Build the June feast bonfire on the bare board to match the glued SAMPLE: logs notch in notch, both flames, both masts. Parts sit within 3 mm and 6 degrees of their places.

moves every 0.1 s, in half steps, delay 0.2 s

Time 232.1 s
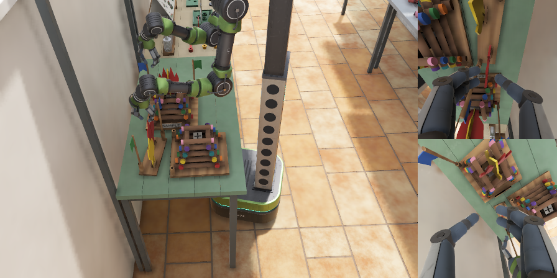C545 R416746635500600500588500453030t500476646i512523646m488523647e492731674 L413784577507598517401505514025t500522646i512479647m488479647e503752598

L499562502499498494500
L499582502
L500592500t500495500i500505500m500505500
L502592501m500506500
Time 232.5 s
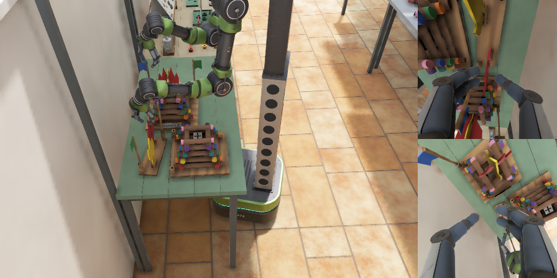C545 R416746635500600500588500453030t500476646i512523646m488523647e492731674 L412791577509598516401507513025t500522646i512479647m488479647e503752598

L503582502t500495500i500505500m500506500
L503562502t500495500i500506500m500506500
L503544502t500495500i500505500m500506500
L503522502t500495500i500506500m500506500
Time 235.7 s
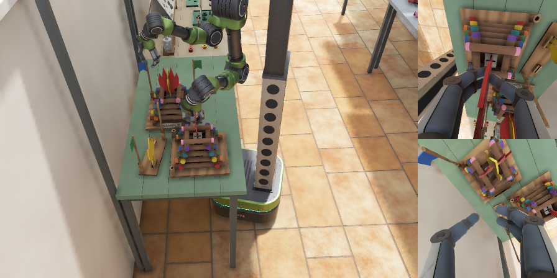C545 R416746635500600500588500453030t500476646i512523646m488523647e492731674 L474778560511597521401511498000t500509644i512493646m488493647e524751620

hold
hold
hold
hold
L503502502503502500500
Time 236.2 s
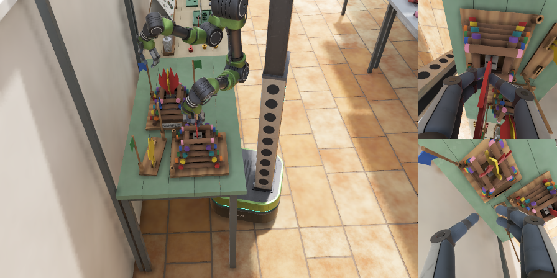C545 R416746635500600500588500453030t500476646i512523646m488523647e492731674 L474779559511597521401511498000t500509644i512493646m488493647e524751620

L503504502504502501500
L503506502504502501500
L503508502504502501500
hold
hold
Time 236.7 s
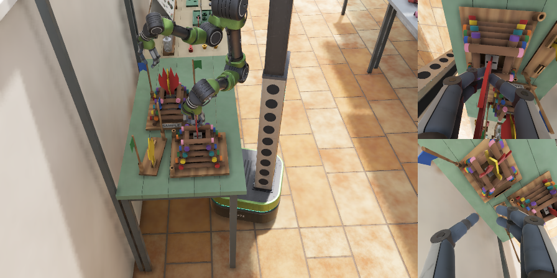C545 R416746635500600500588500453030t500476646i512523646m488523647e492731674 L474780560511597523401511499000t500509644i512493646m488493647e524751620

hold
L502498501
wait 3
L502506501t500480490i500518491m500519490
L501512498
L503512500
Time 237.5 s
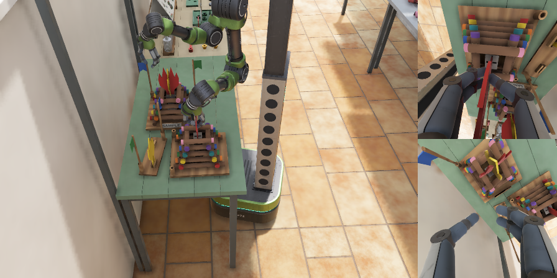C545 R416746635500600500588500453030t500476646i512523646m488523647e492731674 L474781560511597524401511500000t500509644i512493646m488493647e523752620

hold
L503502502
hold
hold
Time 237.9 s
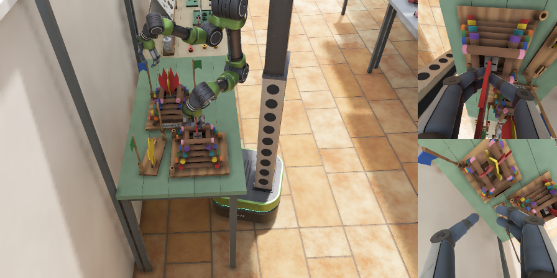C545 R416746635500600500588500453030t500476646i512523646m488523647e492731674 L474783559511597524401511500000t500509645i512493646m488493647e523751620

hold
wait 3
L503504507494500501500
L503512510492500501500t500485493i500514494m500515493
L503518510t500495498i500505498m500505498
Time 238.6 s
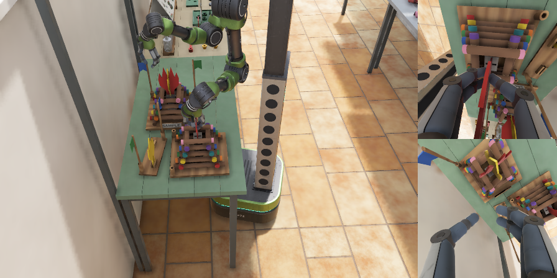C545 R416746635500600500588500453030t500476646i512523646m488523647e492731674 L474783559511597523401511500000t500509645i512493646m488493647e524751620

L505520506494500501500t500501500i500499500m500499500
R503498502 L505514503t500502500i500498500m500498500
L503508502t500503500i500497500m500497500
Lt500504500i500496500m500496500
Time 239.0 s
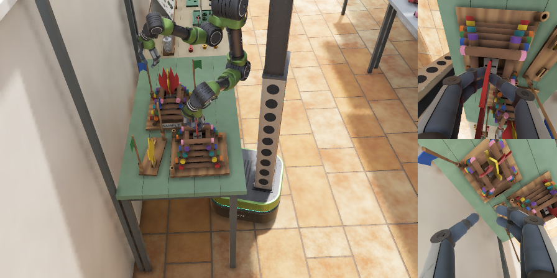C545 R416746636500600500588500453030t500476646i512523646m488523647e492731674 L474786561511598519401511499002t500511645i512491647m488491647e526751623

L502498501t500509500i500492500m500491500
L502484501t500506500
L502466501
L503438502
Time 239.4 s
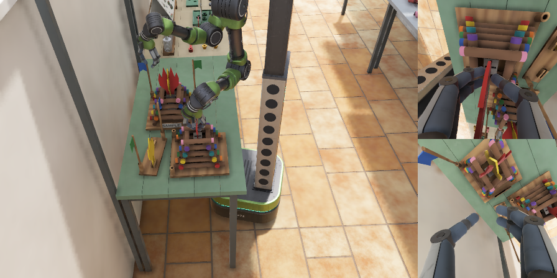C545 R416746635500600500588500453030t500476646i512523646m488523647e492731674 L474787561511598519401511499014t500517645i512486647m488486647e526750624

L503412502
L503390502
L502382501
L500400500494494508500
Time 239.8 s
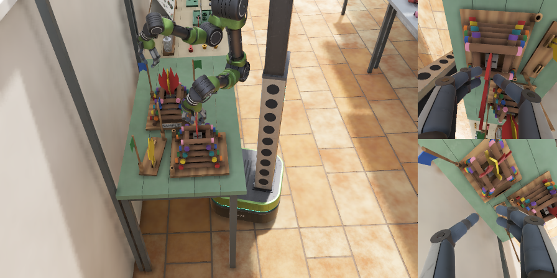C545 R416746635500600500588500453030t500476646i512523646m488523647e492731674 L474776561510598519401511499019t500519645i512482647m488482647e525751622

L498426496488492516500
L482446484485500524500
L460452469486518530500
L439454454485538536500
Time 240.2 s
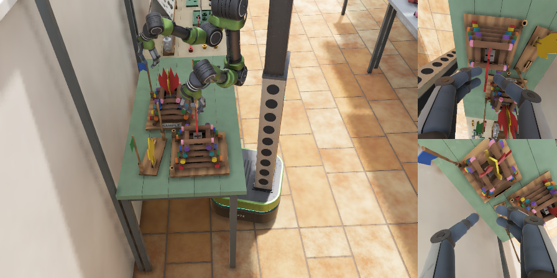C545 R416746635500600500588500453030t500476646i512523646m488523647e492731674 L473759560504599515400505496019t500519645i512482647m488482647e521752616

L429456445479554539500
L424460441473562542500
L427462443465566539500
L433466452455562532500
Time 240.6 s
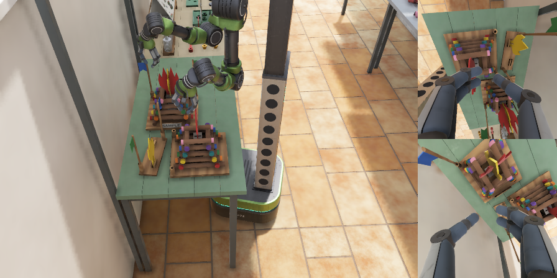C545 R416746635500600500588500453030t500476646i512523646m488523647e492731674 L460751550482598504405482525020t500519645i512482647m488482647e515753604

L442470461444556524500
L450476470435550512500
L460480477429544503500
L468486482426540494500
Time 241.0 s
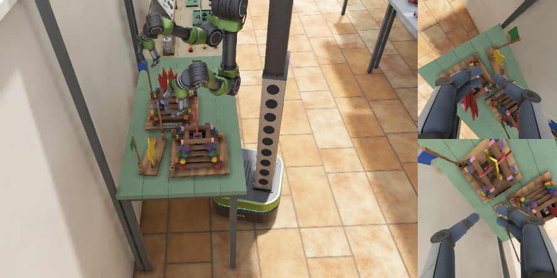C545 R416746635500600500588500453030t500476646i512523646m488523647e492731674 L449746542467593487422480559020t500519645i512482647m488482647e512753598

L475490487425536488500
L479492488424534483500
L484492491425534478500
L487494494425534474500
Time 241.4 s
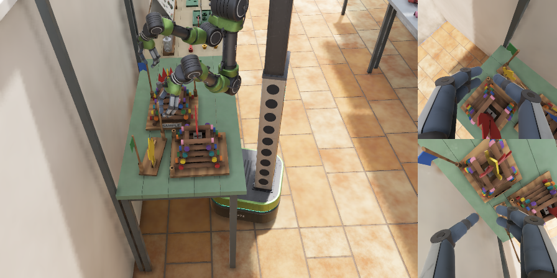C545 R416746635500600500588500453030t500476646i512523646m488523647e492731674 L443744538463582456439515578020t500519645i512482647m488482647e512753600

L487494494428534471500
L489494495431534466500
L489494495435534461500
L489496495438534453500
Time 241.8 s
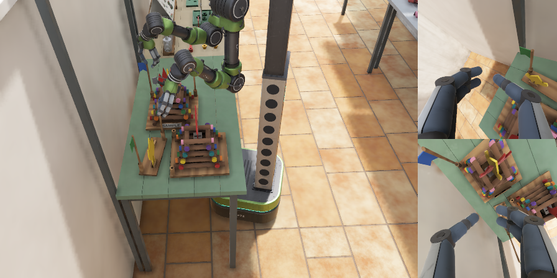C545 R417746635500600500588500453030t500476646i512523646m488523647e492731674 L440742535463562431461557572020t500519645i512482647m488482647e517753605

L490496493440534450500
L490496493445534446500
L490494493447534443500
L490494493451534441500
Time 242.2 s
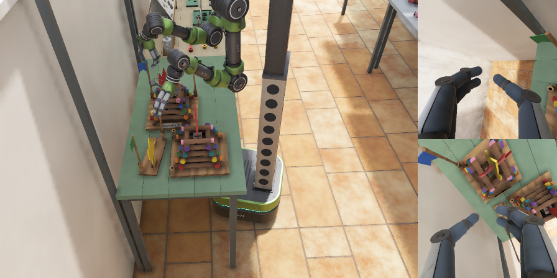C545 R416746635500600500588500453030t500476646i512523646m488523647e492731674 L438742534461543419495587549020t500519645i512482647m488482647e520753606

L491494491454532438500
L490494490459530434500
L485492490461530431500
L484490488466528427500
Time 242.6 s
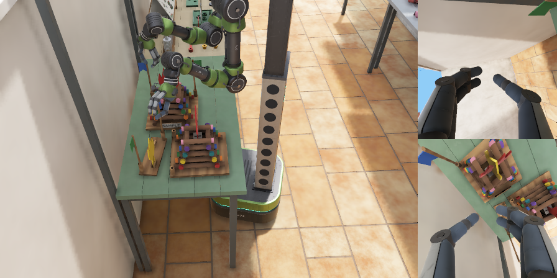C545 R416746635500600500588500453030t500476646i512523646m488523647e492731674 L435741532458533415541590515020t500519645i512482647m488482647e518753605

L480490486470526425500
L476486483476526424500
L472484478481526423500
L462480471488528423500
